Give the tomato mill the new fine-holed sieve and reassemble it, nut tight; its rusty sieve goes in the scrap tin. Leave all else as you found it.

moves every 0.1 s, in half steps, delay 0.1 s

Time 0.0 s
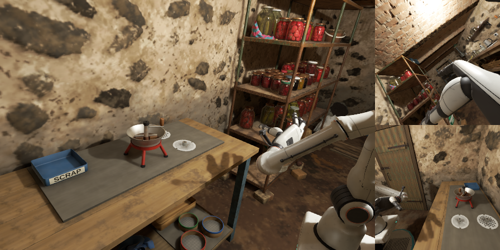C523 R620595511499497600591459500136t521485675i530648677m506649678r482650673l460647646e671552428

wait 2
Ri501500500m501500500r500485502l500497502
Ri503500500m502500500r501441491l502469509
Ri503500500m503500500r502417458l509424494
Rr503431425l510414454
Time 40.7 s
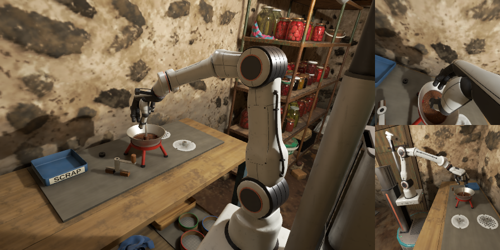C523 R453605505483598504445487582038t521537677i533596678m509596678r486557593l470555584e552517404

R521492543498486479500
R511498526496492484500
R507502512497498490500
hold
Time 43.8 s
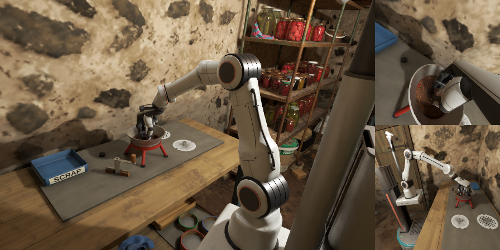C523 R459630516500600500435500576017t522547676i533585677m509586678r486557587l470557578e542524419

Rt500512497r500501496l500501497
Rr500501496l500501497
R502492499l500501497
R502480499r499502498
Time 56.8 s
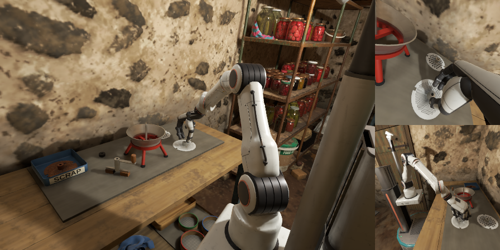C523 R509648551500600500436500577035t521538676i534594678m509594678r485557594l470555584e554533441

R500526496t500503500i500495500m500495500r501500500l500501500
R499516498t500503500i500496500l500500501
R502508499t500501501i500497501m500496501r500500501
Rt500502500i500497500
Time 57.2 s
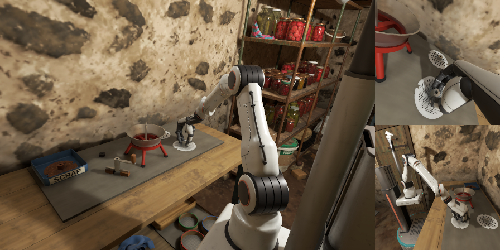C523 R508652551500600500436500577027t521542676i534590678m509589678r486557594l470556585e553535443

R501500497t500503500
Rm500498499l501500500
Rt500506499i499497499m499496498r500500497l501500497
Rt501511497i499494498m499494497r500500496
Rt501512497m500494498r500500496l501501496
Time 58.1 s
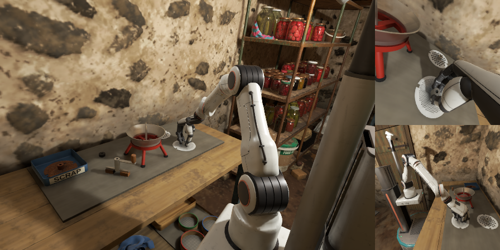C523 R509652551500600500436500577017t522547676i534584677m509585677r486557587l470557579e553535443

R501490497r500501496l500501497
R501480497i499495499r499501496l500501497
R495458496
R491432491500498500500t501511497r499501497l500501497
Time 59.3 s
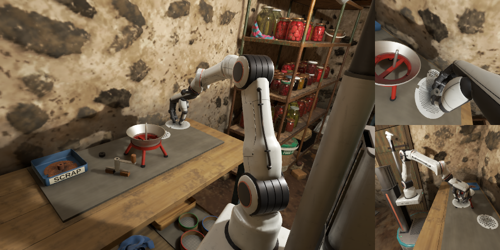C523 R496613542500600501428499570017t521546676i533584678m508585678r486560579l469559572e554524427

R443432456500490500500
R435452451500490500500
R425470445498490501500
R419486441498490501500
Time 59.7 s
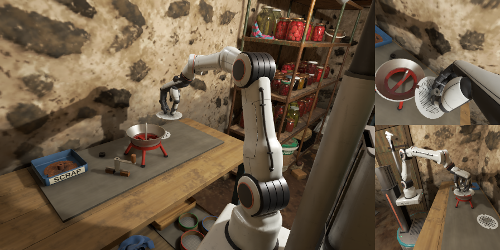C523 R481599532501600501423500564017t521546676i533584678m508585678r486560579l469559572e551522421

R418498439499490503500
R425506445501490502500
R439510453500492500500t502512497i499494498m500493497r499502500
R453514464498494501500
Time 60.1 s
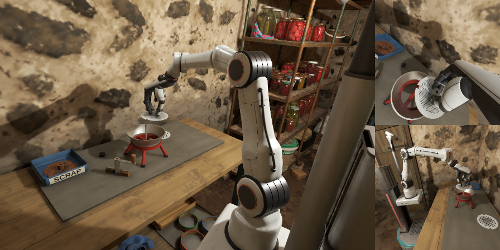C523 R466598521500600501419500559017t521546676i533584678m508585678r486560579l469559572e548522418

R472516477499496503500
R488514490
R498508496
R502504499
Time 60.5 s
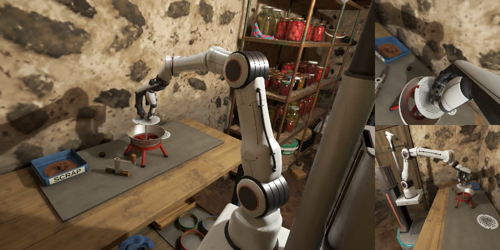C523 R458602516500600500417500556017t522546676i533584678m509585678r485561580l469559572e546522417

hold
hold
hold
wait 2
R504496500
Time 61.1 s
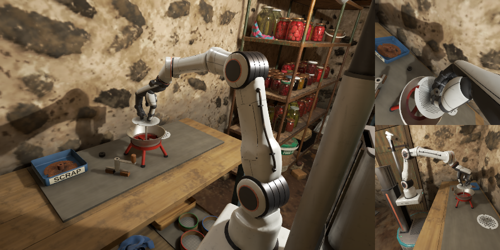C523 R458603516500600500417500556017t522546676i533584678m509585678r485561580l469559572e546522418

hold
hold
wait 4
R502500495
R501506493
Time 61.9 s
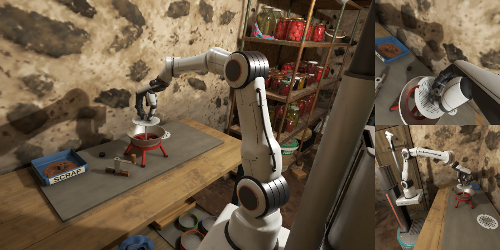C523 R459603516500600500417500556017t522546676i533584678m509585678r485561580l469559572e546522418

R502512495
R503516496t500512497
R502518499
R502518499500504500500
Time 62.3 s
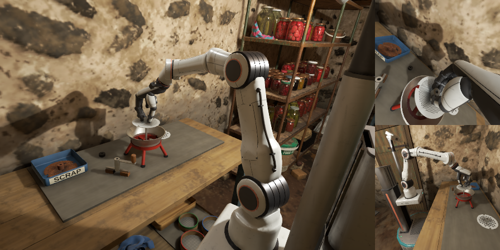C523 R459606516500600500417500556017t521546676i533584678m509585678r485561580l469559572e546522417

R501512497500514500500
R501506497500522500500
R501506497500528500500
R501506497502528499500
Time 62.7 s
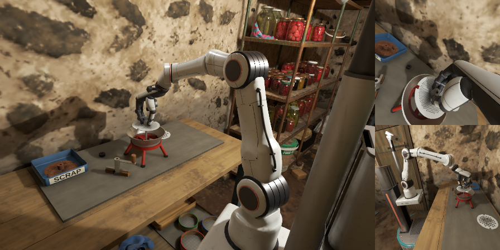C523 R459609516500600499425500566017t521546676i533583678m509585678r485561580l469559572e546522416

R501504497502524499500
R501502497502520499500
hold
hold
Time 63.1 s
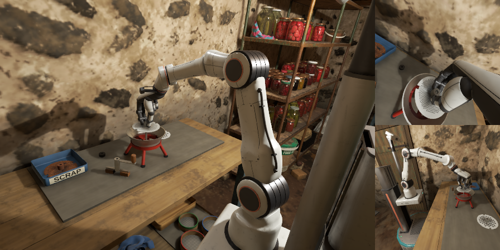C523 R459611516500600500436500577016t521546676i533583678m509585678r485561580l469559572e545521415

R502496499500500500500
hold
R504500498
R504514498
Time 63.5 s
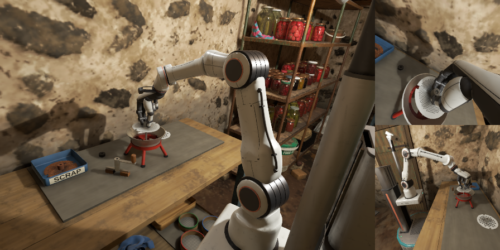C523 R459611516500600500437500578016t521546676i533583678m509585678r485561580l469559572e545521414

R502530499500502500500t502512497m500492497
R501556497500506500500
R501570497501506502500
R502566499500504500500
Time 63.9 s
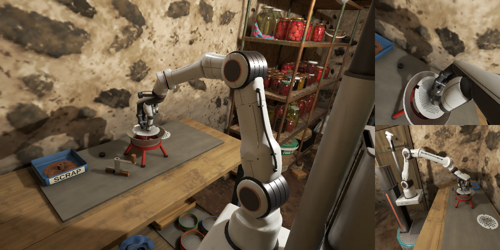C523 R459618516500600500439500579017t521546676i533583678m509584678r485561580l469559572e544522416

R502546499
R501526497
R501512497
R501506497
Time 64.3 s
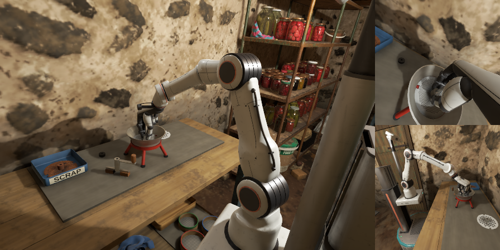C523 R459629516500600500440501580017t521546676i533583678m509584678r485561580l469559572e542524419

hold
hold
R502496499t501509498i499496499m500494498
Rt500503499i500499499m500498499
Rt500499500i500501500m500501500
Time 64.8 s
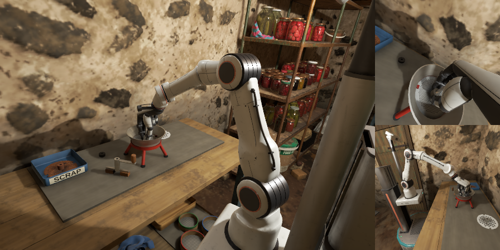C523 R459630516500600500440500580017t521546676i533583678m509584678r485561580l469559572e541524419

Rt500499500i500501500m500501500
Rt500499500i500502500m500502500
Rt500498500i500503500m500502500
Rt500494500i500507500m500507500r500499502l500499502
Rt500492500i500509501m500509500r500500505
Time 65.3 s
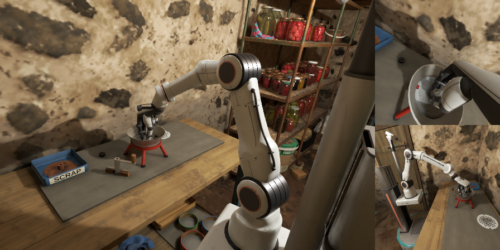C523 R459630516500600500440500580022t521543677i533586677m509587678r485561580l469559572e541524419

Rt500495500i500508501r500499506l501497507
R502492499r501495506l501499505
R501480497r501496506l501499503
R501460497r500498506l501498504
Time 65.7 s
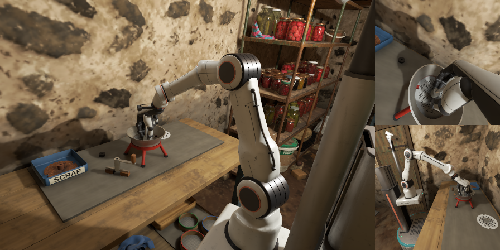C523 R459629516500600500440500580038t521537677i533595678m509596678r486559586l469556578e542524419

R502436499l501498504
R501418497501502502500r500500503
R501410493504502503500r500500502l501500502
R495412482508504507500l500501502
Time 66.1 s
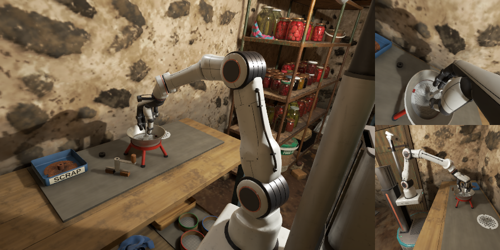C523 R459617515500600500441500581038t521537677i533596678m509596678r486557592l470555582e544522415

R487424464512508514500
R482450453515512515500
R480478450513514516500
R478496450510514515500
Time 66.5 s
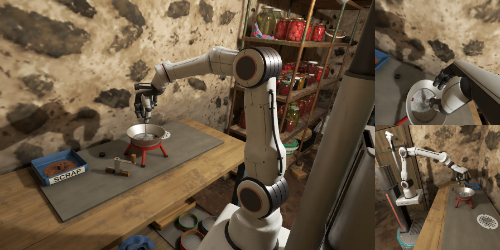C523 R455601509491599509446487583038t521537677i533596678m509596678r486557594l469555584e551517405

R477504449508514514500
R475514445505514513500
R474524443502516512500
R471532441498518510500
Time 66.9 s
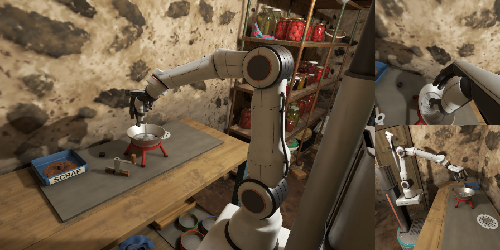C523 R450602499482597517457477587038t521537677i533596678m509596678r486557594l469555584e555516398

R463542436490520503500
R459550431484522495500
R457554432479524486500
R459552436477522483500
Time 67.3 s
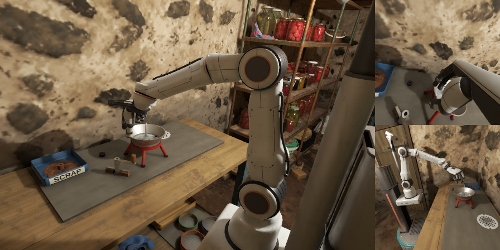C523 R442610485482597515472480594038t521537677i533596678m509596678r486557594l469555584e550516397

R467542450481516481500
R476532463484512483500
R486522478489508488500
R494514489494504492500
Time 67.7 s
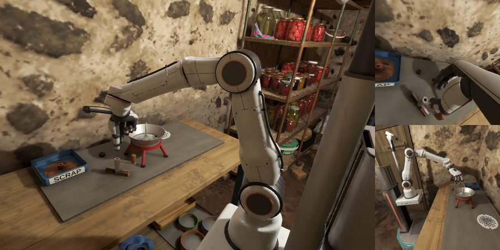C523 R435620473496600503484496599038t521537677i533596678m509596678r486557594l469555584e536521401

R501504497495500496500
hold
hold
hold
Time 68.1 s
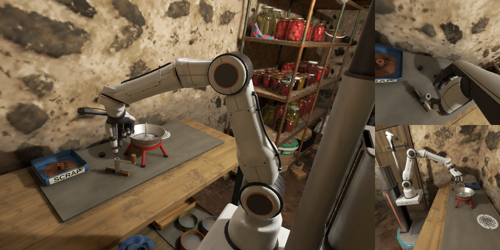C523 R434622472500600500486500599038t521537677i533596678m509596678r486557594l469555584e533522402

hold
hold
hold
R503500501
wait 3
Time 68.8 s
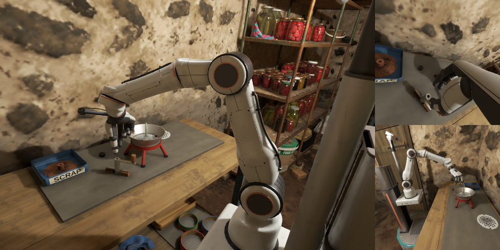C523 R434623472500600500485500599038t521537677i533596678m509596678r486557594l469555584e533522402

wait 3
R502512499t501502500i500498500m500499500
R502528499t501506499i500496499m500497499r500501498l501500499
R502548499t500502500i500498500m500499500r500501500l501500500
R502560499m500499500r500500501
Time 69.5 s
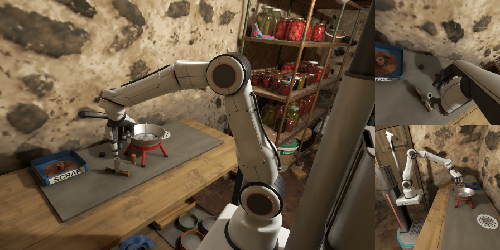C523 R434628472500600500485500599032t522541676i533593678m509594678r486558593l470555584e531523403

R502560499l500500501
R502546499t500501500i500496500m500497500
R504530498t500504500i500494499m500495500
R503516501t500505500i500494499m500495500
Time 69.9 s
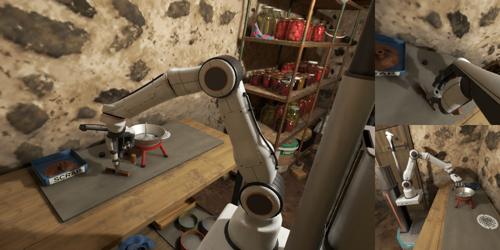C523 R434639471501600500485501599031t521540676i533591678m509593678r486557594l470555585e528525404

R501504502t500504500i500496500m500495500
Rt500504500
R502498499t500503499m500498499r500500499l500500499
Rt501510497i500495498m500495498r500500496l500500497
Rt500503500i500495500m500495500r500500499l501500500
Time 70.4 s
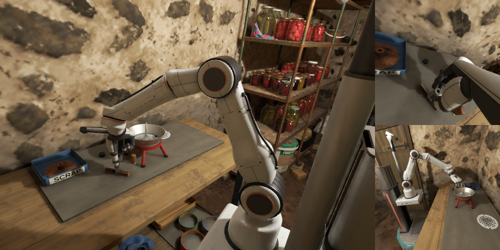C523 R434640472500600500485500599019t521546676i533586678m509587678r486557594l470555585e527525404

Rt500497501m500501501r500500501
Rt500505499i499498499m499498499r500500501l501500500
Rt501518494i499495497m499494496r500501496l500501497
Rt502519493i499495497m499493496r500500496l501500496
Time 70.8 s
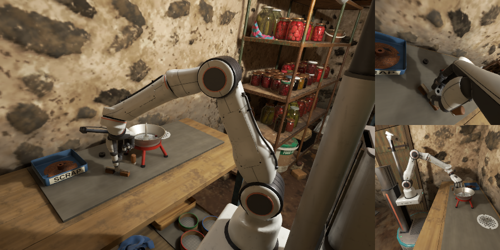C523 R434640472500600500485500599016t522546676i533583678m509585678r486557593l470555584e527525404

Rt502515495i499494498m500494497r500500496l501501496
Rt501514496i499492498m500492498r500500496l501501496
Rm500492497r500500496
Rr500501496l500501497
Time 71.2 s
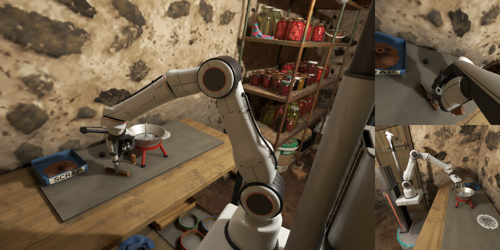C523 R434640472500600500485500599013t522550675i534583677m508585677r486557588l471557579e527525404

Rt501515496m500492497r500501496l500501497
R503492501
R504480503t501515495r499501496l500501497
R507458510
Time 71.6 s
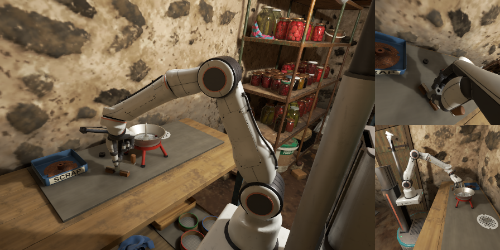C523 R434640472500600500485500599013t522550676i534583678m509585677r486558583l470558575e527525404

R511430517500498500500
R516410526500494500500t501518494i498491497m500491496r500502499l500501499
R522402536500494500500t501520493i498490496m500489495
R525400543500494500500t502523492i497489496m499488495
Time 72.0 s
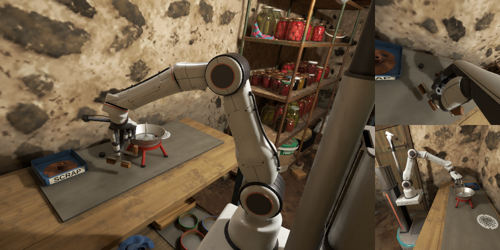C523 R436627475500600500483500599012t522550676i534583678m509585678r486559580l469559573e533522403

R526402545500494500500r499502499
R525402548500492500500
R528404548500492500500
R530412552500494500500
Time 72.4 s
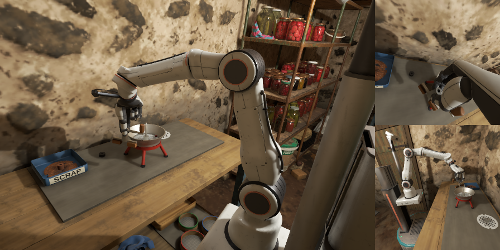C523 R441606485500600500478500598012t522550676i533583677m508584677r486561579l469560572e541520403

R533424557502494499500
R538442568502492499500
R544460579500492500500
R548484581500494500500
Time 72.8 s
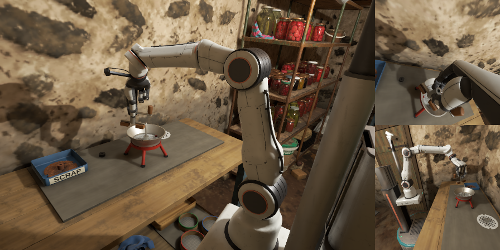C523 R448590498500600500473500596012t522550676i533583677m508584677r485561579l469560572e544519405

R541506573501494502500
R534520559503496501500
R523528540502498499500
R515526519
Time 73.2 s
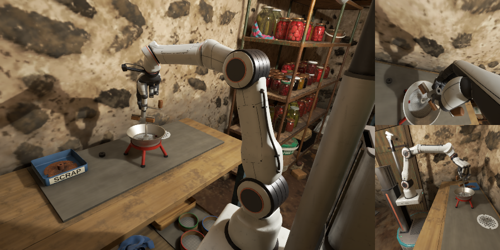C523 R457590513500600499468501595012t522550676i533583677m508584677r485561579l469560572e544520410

R507522505
R502512499503500501500
R501504497
R502498499t501523492
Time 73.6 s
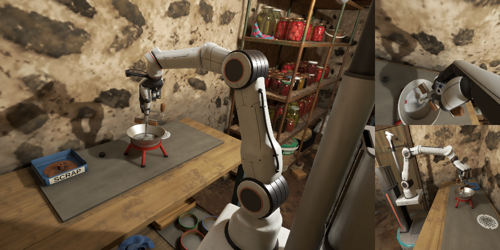C523 R458595516500600500468500595012t522550676i533583677m508584677r485561579l469560572e544521412

hold
hold
hold
hold
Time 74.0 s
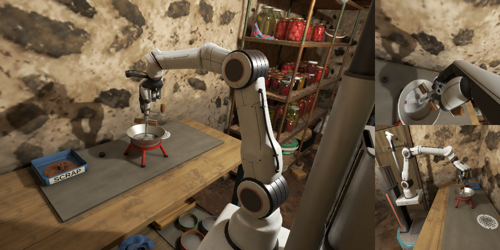C523 R458595516500600500468500595012t522550676i533583677m508584678r485561579l469560572e544521411

R503496496
hold
R501498497
hold
hold
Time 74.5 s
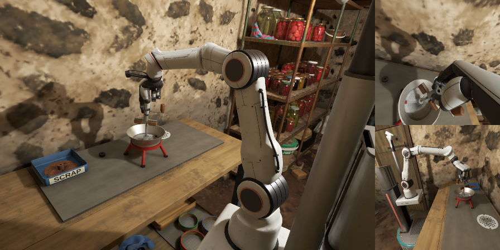C523 R458596516500600500468500595012t522550676i533583677m508584678r485561579l469560572e544521411

hold
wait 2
R503500496503500496500
R501504493505500493500
R501510493503500494500
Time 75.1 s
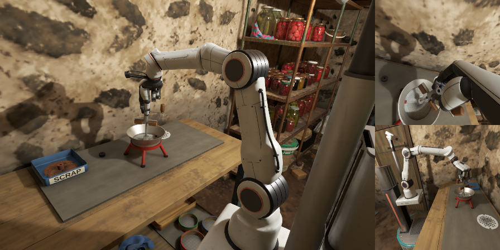C523 R459596516502600501468499595012t522551676i533583677m508584678r485561579l469560572e544521411

R502514495502500495500
R503518496
R501518497502498499500
R502514499500490500500
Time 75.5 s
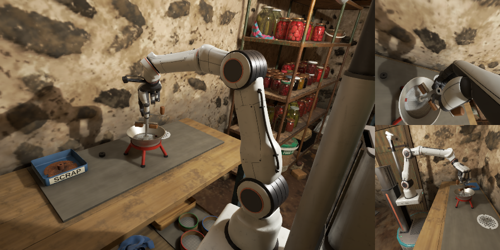C523 R459600515505600503468499595012t522551676i533583677m508584678r485561579l469560572e543521411

R502510499500480500500
R504508500500474500500
R504506498500472500500
R504504500501476502500
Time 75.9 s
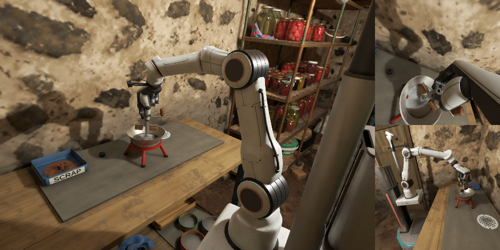C523 R459603515506600504453499588012t522551676i533583677m508584678r485561579l469560572e544521411

R502502499501480502500
hold
Rt500522492
hold
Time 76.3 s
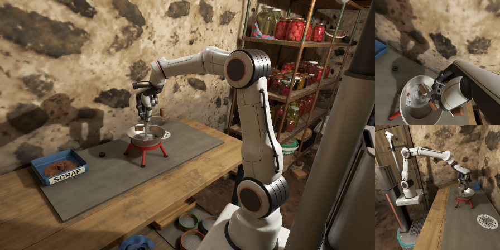C523 R459604515505600505443499582012t521551676i533583677m508584678r485561579l469560572e545520412

hold
R504506498
R504516498
R502532499
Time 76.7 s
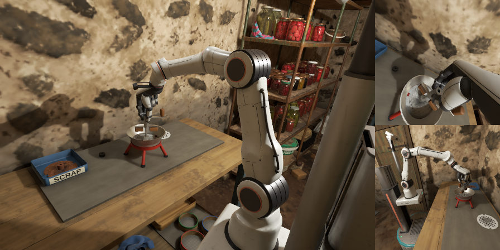C523 R459605515504600505443499582012t521551675i533582677m508584678r485561579l469560572e545520412

R502542499500498500500
R502546499
R502540499
R502524499
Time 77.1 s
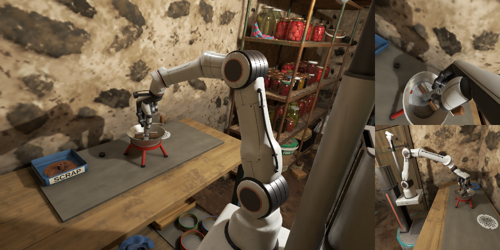C523 R459614515505600504443499582012t521550675i533582677m508584678r485561579l469560572e544521413

R502510499
R502500499
R502500499
hold
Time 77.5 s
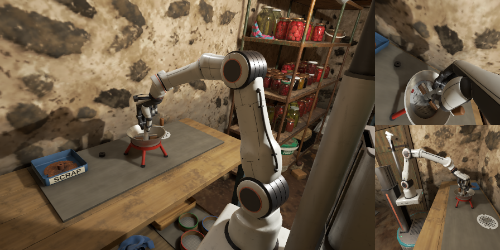C523 R459617515504600505443499582012t521550675i533582677m508584678r485561579l469560572e544521414

hold
Rt500512496i499494498m500494497
R502498499t501500500i500499500m500499500
Rt500499500i500501500m500501500
Rt500499500i500502500m500502500
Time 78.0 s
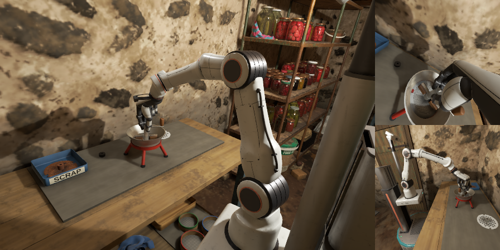C523 R459617515504600505443499582013t521549676i533583677m508585678r485561579l469560572e544521414

Rt500499500i500503500m500502500
Rt500498500i500503500m500503500
Rt500491500i500510500m500509500r500497504l501497503
Rt500490500i500510500m501510500r501496505l500498504
